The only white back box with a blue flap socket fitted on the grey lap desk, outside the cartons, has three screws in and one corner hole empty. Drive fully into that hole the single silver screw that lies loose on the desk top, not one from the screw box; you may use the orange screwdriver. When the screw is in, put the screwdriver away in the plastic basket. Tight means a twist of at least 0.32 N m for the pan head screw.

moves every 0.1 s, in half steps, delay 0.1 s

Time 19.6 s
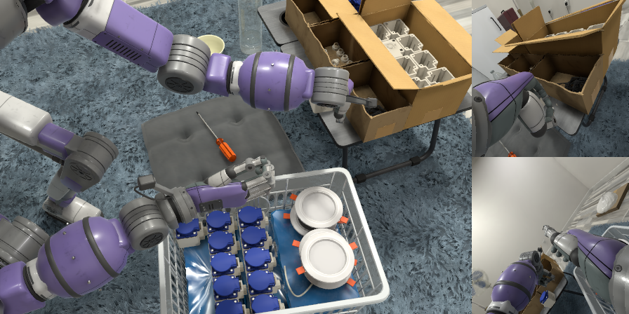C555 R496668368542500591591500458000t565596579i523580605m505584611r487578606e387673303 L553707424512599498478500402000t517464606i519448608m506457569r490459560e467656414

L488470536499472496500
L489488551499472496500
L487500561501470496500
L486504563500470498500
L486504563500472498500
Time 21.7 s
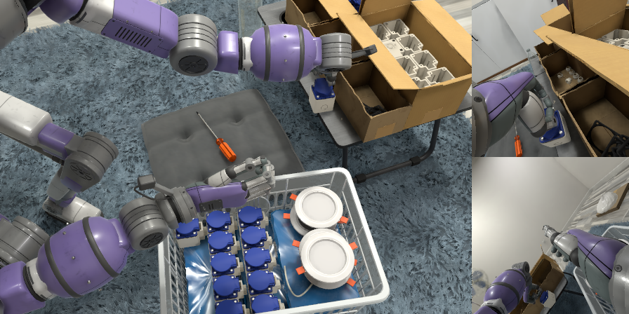C555 R496668368542500591591500458000t565596579i523580605m505584611r487578606e387673303 L548709453518598505528500404000t517464606i519448608m506457569r490459560e472650421

hold
hold
hold
L500502500
L500504500
hold
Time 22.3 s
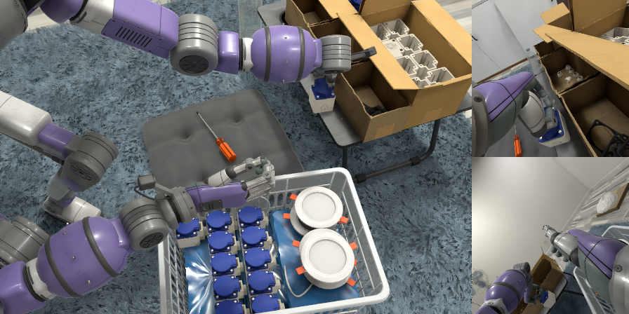C555 R496668368542500591591500458000t565596579i523580605m505584611r487578606e387673303 L548710453518598505528500404000t517464606i519448608m506457569r490459560e472649420

L500502500
hold
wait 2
L500502500
hold
hold
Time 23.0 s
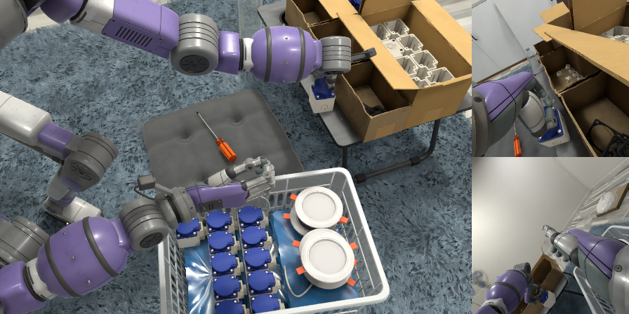C555 R496668368542500591591500458000t565596579i523580605m505584611r487578606e387673303 L548711453518598505528500404000t517464606i519448608m506457569r490459560e472649420

hold
L502500498
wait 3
L500500500500500498500
L498500500501500496500
L498502500501500496500
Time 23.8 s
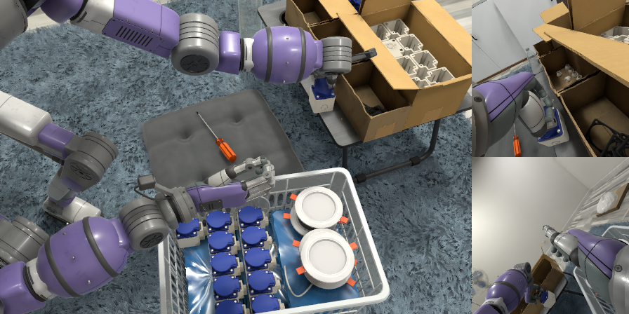C555 R496668368542500591591500458000t565596579i523580605m505584611r487578606e387673303 L549710453519598505528500404000t517464606i519448608m506457569r490459560e472650420

L498502502501500496500
L500500500
L500500500
hold
hold
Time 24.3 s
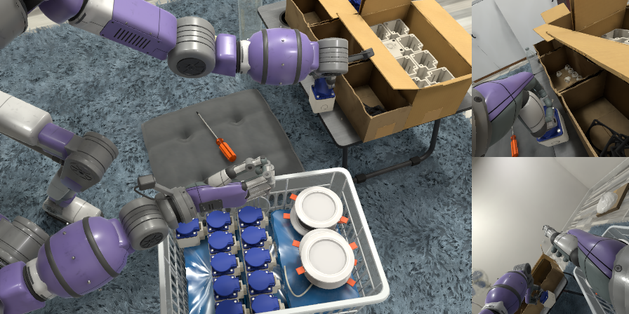C555 R496668368542500591591500458000t565596579i523580605m505584611r487578606e387673303 L548711453521598506528500404000t517464606i519448608m506457569r490459560e471651420

L500498500
hold
L502498502
hold
hold
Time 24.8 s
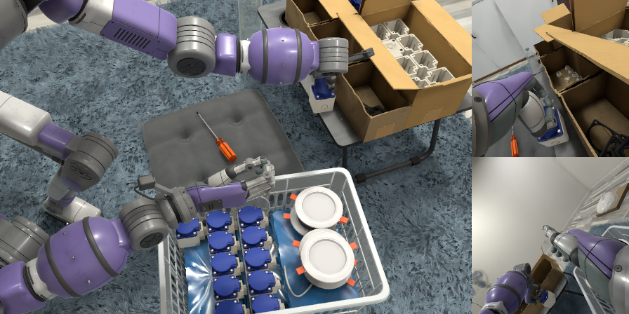C555 R496668368542500591591500458000t565596579i523580605m505584611r487578606e387673303 L549710453521598506528500404000t517464606i519448608m506457569r490459560e471651421

L498500500
hold
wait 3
L498502500
hold
hold
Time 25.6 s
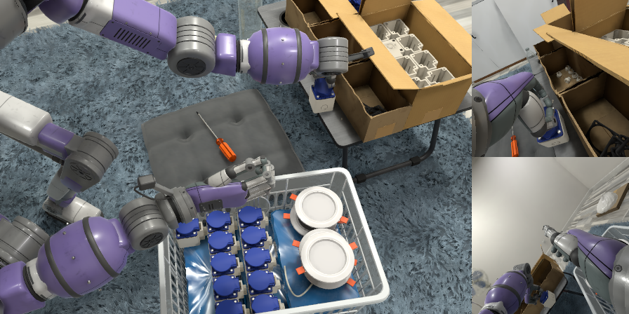C555 R496668368542500591591500458000t565596579i523580605m505584611r487578606e387673303 L548710453521598506528500404000t517464606i519448608m506457569r490459560e470651421

hold
L500500500500500498500
hold
L500500500498500498500
L500500500499500496500
L500500500
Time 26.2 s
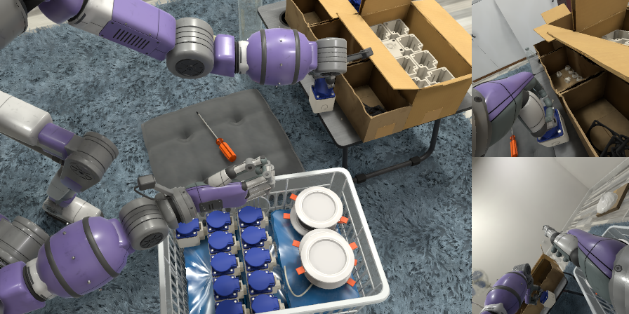C555 R496668368542500591591500458000t565596579i523580605m505584611r487578606e387673303 L548710453523597505528499404000t517464606i519448608m506457569r490459560e469652421

hold
Lt501498500m500500499
hold
hold
hold
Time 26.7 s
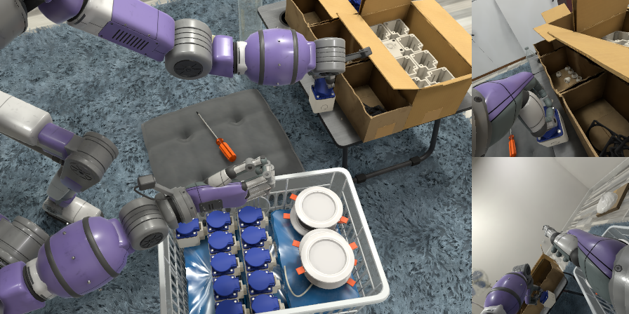C555 R496668368542500591591500458000t565596579i523580605m505584611r487578606e387673303 L548710453524597505528499404000t518464607i519448608m506457568r490459560e469653421

hold
L500502500
hold
hold
L500498500495500503500
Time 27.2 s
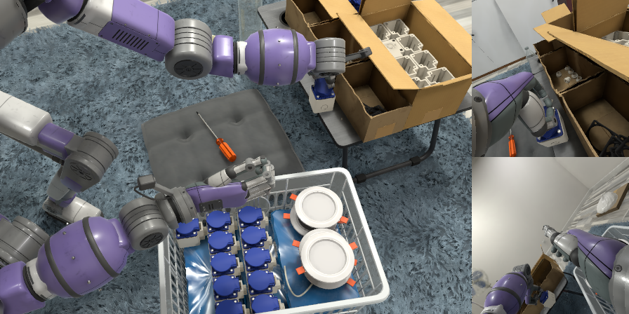C555 R496668368542500591591500458000t565596579i523580605m505584611r487578606e387673303 L548711453524597506528499404000t518464607i519448608m506457568r490459560e469652421

L500494500493500505500
L500490500490500506500
L500490498490500506500
L500494498
L500498500498502502500
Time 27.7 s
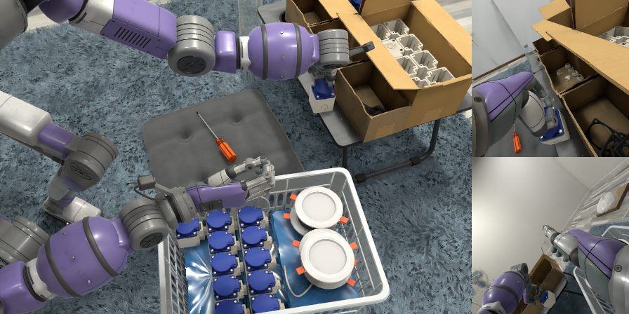C555 R496668368542500591591500458000t565596579i523580605m505584611r487578606e387673303 L548709453520598499528493404000t518464607i519448608m506457568r490459560e471650422

hold
hold
hold
L500502500
L500504500
L500506500
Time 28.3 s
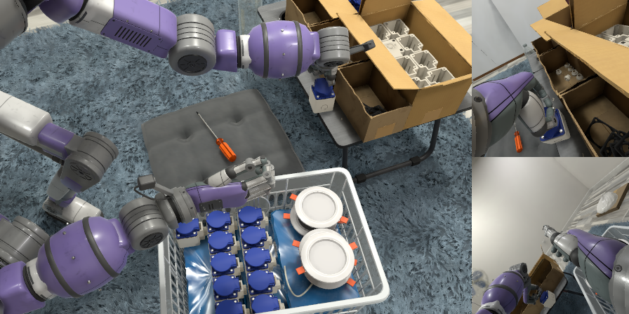C555 R496668368542500591591500458000t565596579i523580605m505584611r487578606e387673303 L548709453519598498527493404000t518464607i519448608m506457568r490459560e471650422

L500506500
L500504500
L500504500
hold
hold
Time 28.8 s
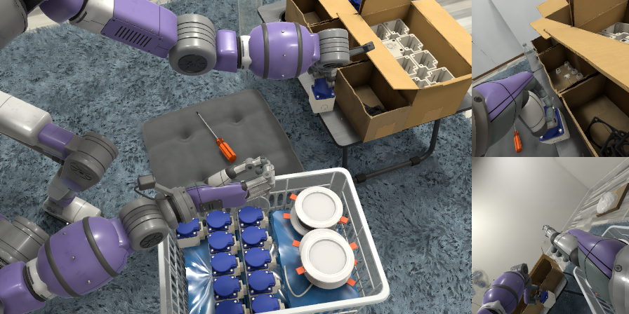C555 R496668368542500591591500458000t565596579i523580605m505584611r487578606e387673303 L548710453519598498527493404000t518464607i519448608m506457568r490459560e471650422

hold
L500500500498498500500t500497499
L500500500496498499500
L500500500496500499500
hold
L500500502498500500500
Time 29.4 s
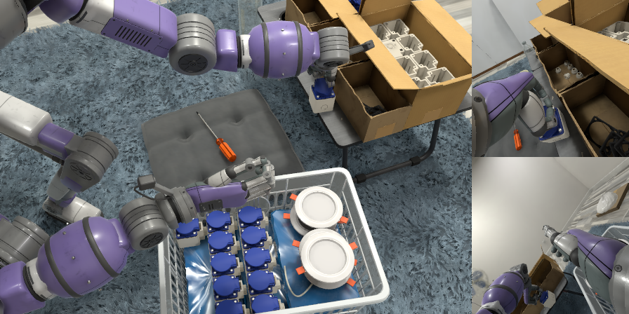C555 R496668368542500591591500458000t565596579i523580605m505584611r487578606e387673303 L548710453520598496528491404000t518464607i519448608m506457568r490459560e471650422

hold
hold
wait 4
L500500498
hold
hold
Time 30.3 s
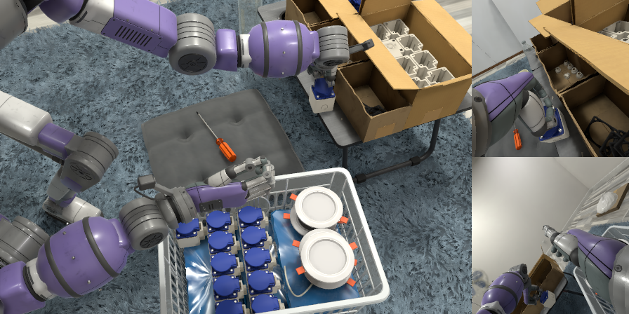C555 R496668368542500591591500458000t565596579i523580605m505584611r487578606e387673303 L548710453520598496528490405000t518464607i519448608m506457568r490459560e471650422

hold
L500500502500502500500
L500500502498504498500
hold
L500500500498502500500
hold
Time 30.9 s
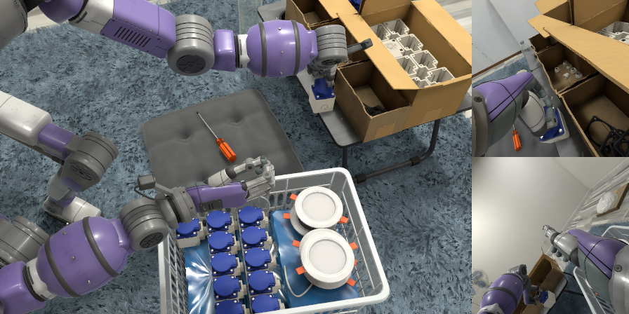C555 R496668368542500591591500458000t565596579i523580605m505584611r487578606e387673303 L548710453521598494526489404000t518464607i519448608m506457568r490459560e470651423

hold
hold
Lt500498499i500501500
Lt499500500i500501500
Lt500501500i500499500
Lt500502500i500498500
